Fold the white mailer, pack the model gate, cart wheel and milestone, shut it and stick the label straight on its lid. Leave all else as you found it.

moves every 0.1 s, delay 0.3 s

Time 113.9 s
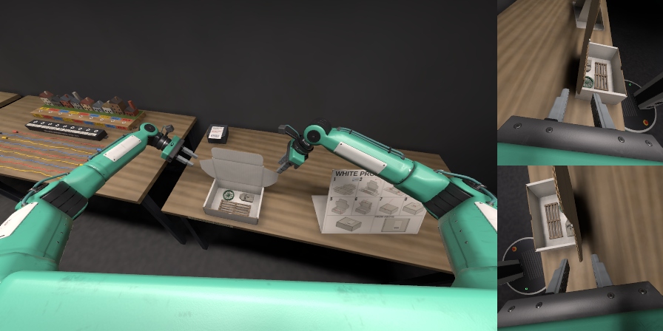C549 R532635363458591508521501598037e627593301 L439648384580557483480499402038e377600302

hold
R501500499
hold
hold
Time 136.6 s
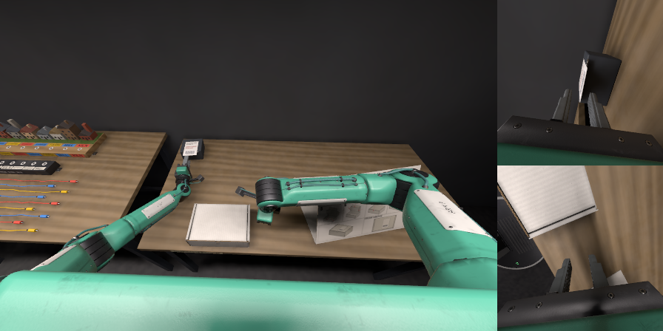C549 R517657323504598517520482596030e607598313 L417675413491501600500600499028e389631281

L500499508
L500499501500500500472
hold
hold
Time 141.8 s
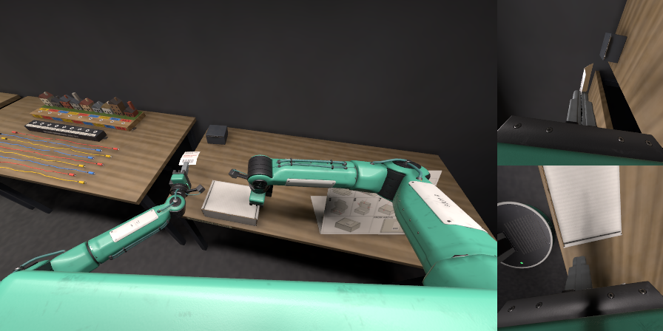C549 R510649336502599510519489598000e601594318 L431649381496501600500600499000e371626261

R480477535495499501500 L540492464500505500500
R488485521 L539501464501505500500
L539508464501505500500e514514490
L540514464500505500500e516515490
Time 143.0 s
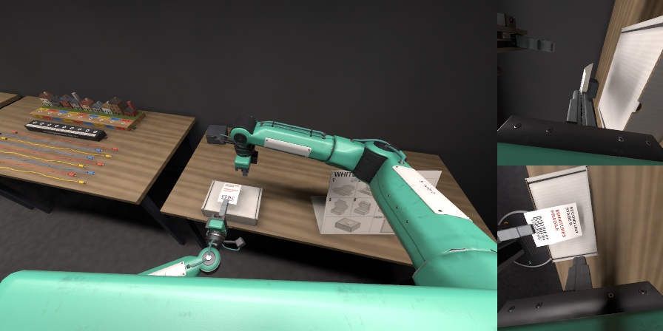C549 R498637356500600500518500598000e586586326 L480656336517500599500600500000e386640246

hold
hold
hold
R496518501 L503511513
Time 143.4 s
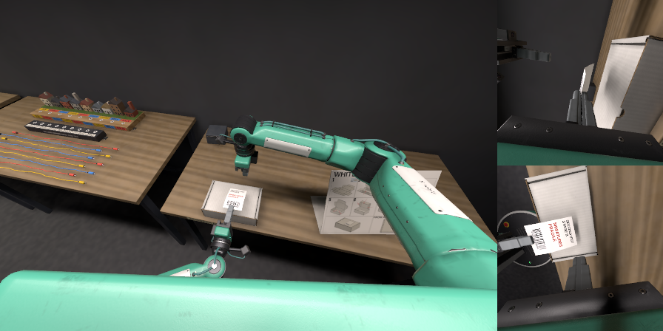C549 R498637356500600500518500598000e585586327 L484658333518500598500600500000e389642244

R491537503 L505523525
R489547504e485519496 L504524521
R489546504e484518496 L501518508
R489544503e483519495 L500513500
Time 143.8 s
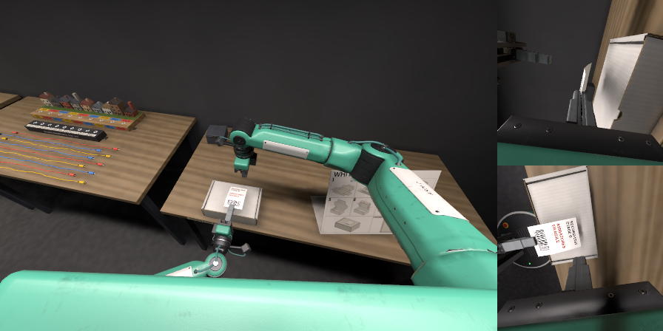C549 R496642357500600500519500598000e584587327 L485661337518499598500600500000e390643246

R490542502e481519495 L500508498
R494539501
R499531501 L501501499
R501523499
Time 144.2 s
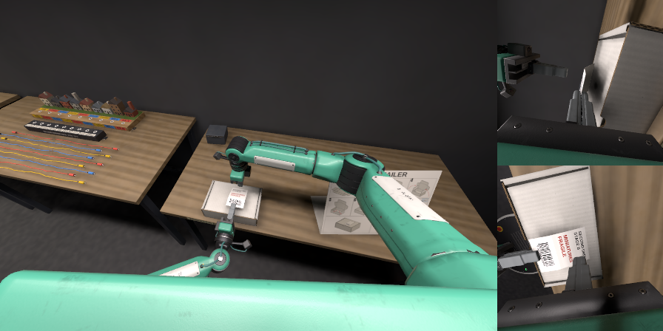C549 R491662359500600500519500598000e578595324 L485669340518500598500600500000e394644248

R501515499 L501499499
R500507499
L501497498500500500512
hold
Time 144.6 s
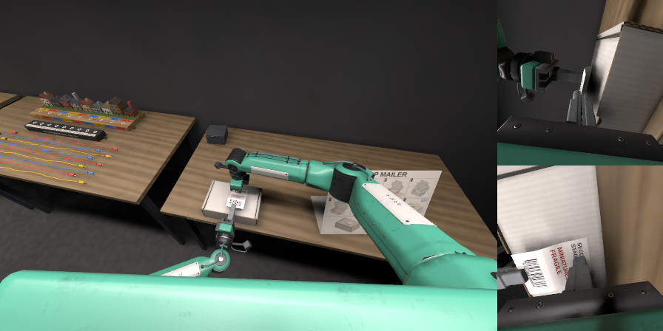C549 R490675359500600500518500598000e573602322 L485670341518500598500600500000e394645248

L500498494
L497498483
R501502499500500500512 L493498470500502500500
R501499498 L482494464500509500500
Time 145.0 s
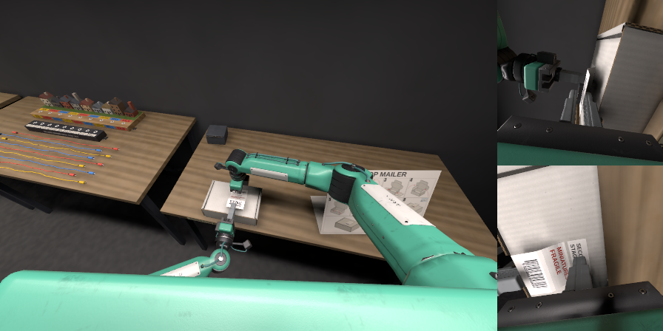C549 R490675360500600500518500598000e573603322 L485669341518500598500600500012e394645249

R500495495 L472489467501516500500
R498491484 L461484481501517500500e438452507
R495491475 L456481495500515500500
R497501479 L454479503500513500500
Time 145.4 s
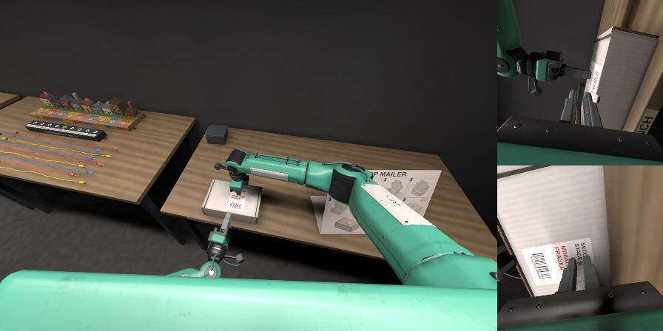C549 R490675359500600500518500598012e573603322 L479668328527500596500600500012e386641243

R500510489 L454480505501513500500
R501509496 L454480506501513500500
R501502498 L457481505500511500538
R500497497 L474488503500507500500
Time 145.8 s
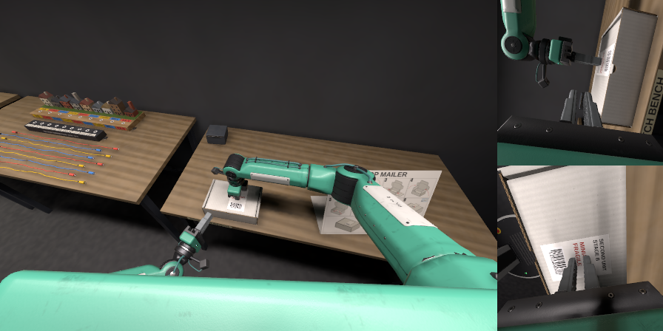C549 R489674351500600500518500598012e575603321 L461660326547500588500600500012e362619246

R500494494 L491495501
R498492480
R496493467e503501499
R496502472
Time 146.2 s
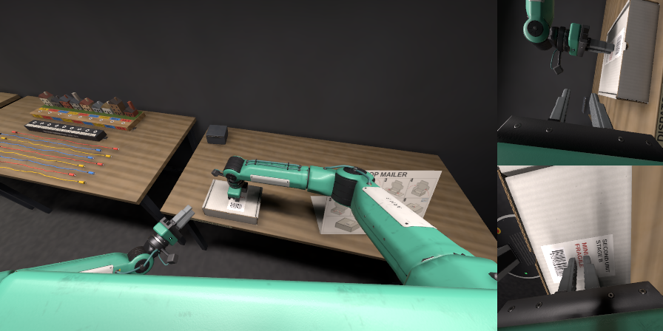C549 R489675350500600500518500598012e575604320 L446654328558500581500600500044e349598248

R498509487
R499509496
hold
R501498499
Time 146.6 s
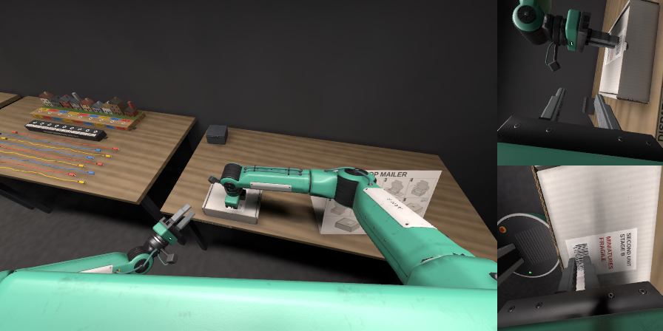C549 R487674341500600500518500598012e577605320 L446654328558500581500600500050e349598248

R503493498
R509478493
R518466487500500500538
R530467480
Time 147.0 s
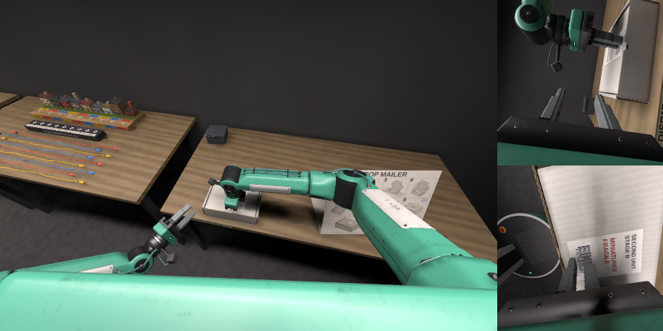C549 R487675340500600500518500598012e576606319 L446654328558500581500600500050e349598248

R539476473
R543482470
R544483470e544491488
R543483470e543489487
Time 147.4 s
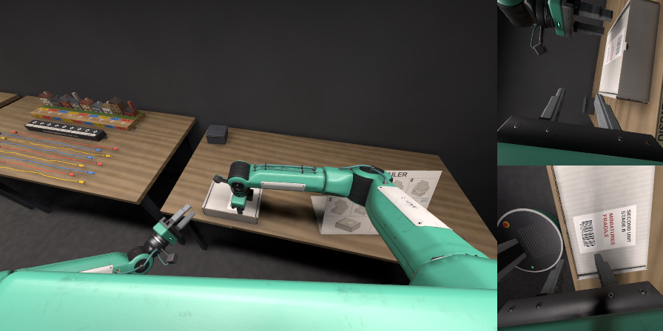C549 R496663334500600501518499598050e586602320 L446654328558500581500600500050e349598248

R540484472e540489486
R526490481499500500500
R510496492
hold
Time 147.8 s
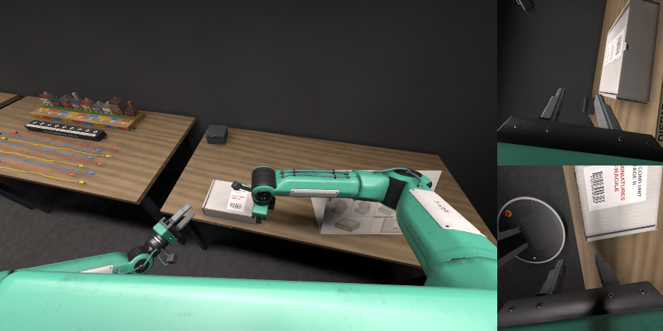C549 R514656321500600501518499598050e604599315 L446654328558500581500600500050e349598248

hold
hold
hold
R502499499 L502499498
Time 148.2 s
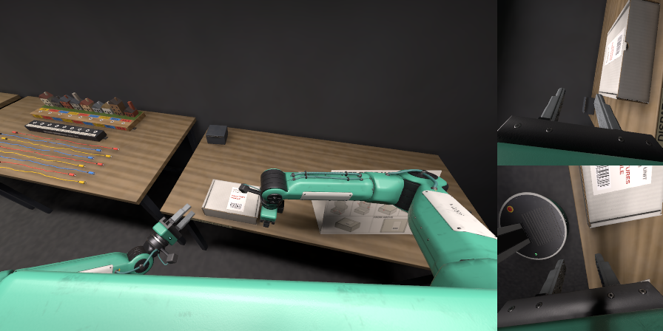C549 R518654318500600500518500598050e611597312 L446654328558500581500600500050e349598248

hold
hold
hold
hold
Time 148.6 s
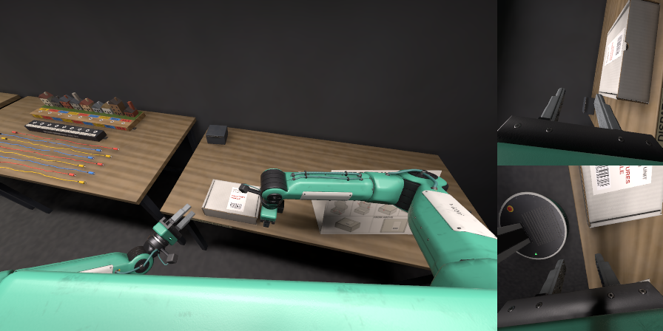C549 R518654319500600500518500598050e611597312 L446654328558500581500600500050e349598248

hold
hold
hold
hold
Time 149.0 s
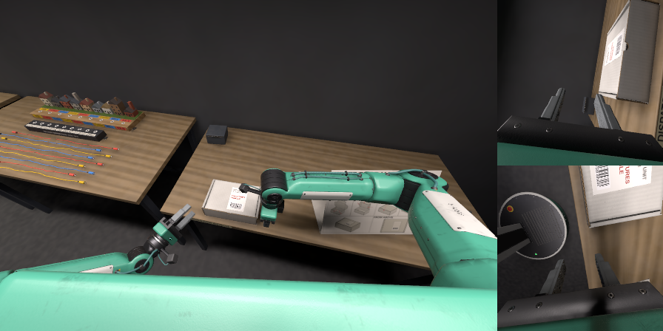C549 R519654319500600500518500598050e611597312 L446654328558500581500600500050e349598248

hold
hold
hold
hold
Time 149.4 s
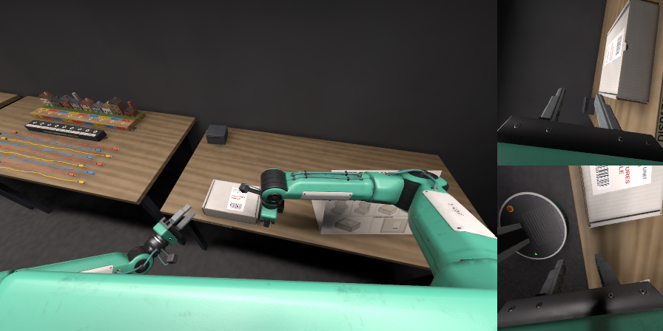C549 R518654319500600500518500598050e611597312 L446654328558500581500600500050e349598248

done
